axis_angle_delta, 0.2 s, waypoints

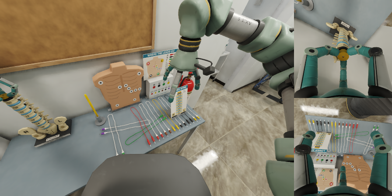R 432 -133 1180, 0 0 -100, 0 100 0, 142, tips 0 -82 147, 71 41 147, -71 41 147. L 436 621 1127, -1 -1 -100, -99 12 0, 22, tips 0 19 132, 15 -9 131, -18 -8 132. Base. Camera 108 1 1429, 72 -1 -69, -2 -100 0

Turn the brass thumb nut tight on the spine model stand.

right position: 0.0 0.0 0.0; thumb: 0.0 0.0 0.0; index: 0.0 0.0 0.0
left position: 0.1 0.0 0.1; rotation: 0.00 -0.01 -1.00 34.5; gripper: 0.7; thumb: 0.0 -0.7 -0.4; index: -0.8 0.5 -0.6; middle: 1.0 0.4 -0.6
base: 0.0 0.0 0.0
